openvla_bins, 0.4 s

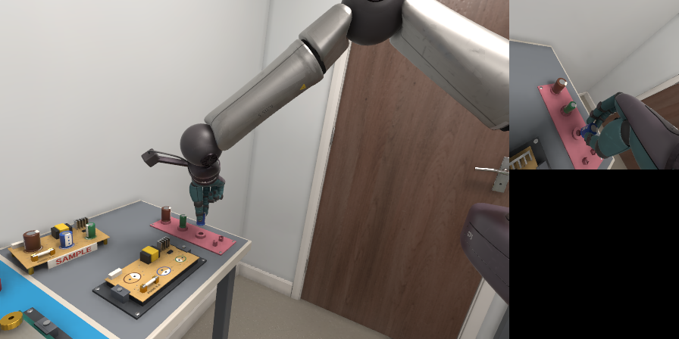R -134 110 633, -7 94 33, -8 -34 94, 13, tips 16 33 123, 23 61 125, 6 61 125, -10 40 60, -21 39 54. Camera 358, 12 -96 -26

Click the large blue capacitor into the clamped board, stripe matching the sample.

113 137 64 119 211 150 0 127 123 131 129 131 129 128 131 129 128 129 126 128 129 127
